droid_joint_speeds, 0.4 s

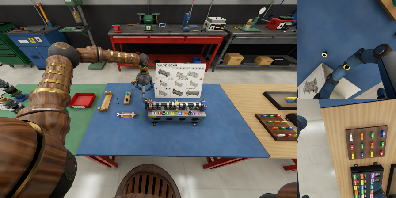R joints 93 107 -95 83 107 -87 30, 500 -796 257, 0 0 -100, 74 -67 0, 195, tips 0 -110 179, 145 0 158, 0 110 179, -145 0 158. L joints 34 100 -109 90 100 -71 -28, 746 160 77, 1 0 -100, -14 99 0, 8, tips 0 14 162, 127 0 171, 0 -14 161, -127 0 171. Torso joints 267. Base. Head 10 48. Camera 114 11 689, 65 12 -75, 18 -98 0

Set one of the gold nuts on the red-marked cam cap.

[0.00, -0.01, -0.01, 0.00, -0.01, 0.00, 0.00, 0.00, 0.000, 0.000, 0.000, 0.000, 0.000, 0.000, 0.000, 0.000, 0.000, 0.000, 0.000, 0.000, 0.31, 0.26, 0.30, 0.69, 0.10, -0.13, -0.86, 1.00, 0.000, 0.000, 0.000, -0.015, 0.000, 0.007, 0.000, 0.000, 0.000, 0.014, 0.000, 0.007, 0.005, 0.000, 0.000, 0.000, 0.00, 0.00]
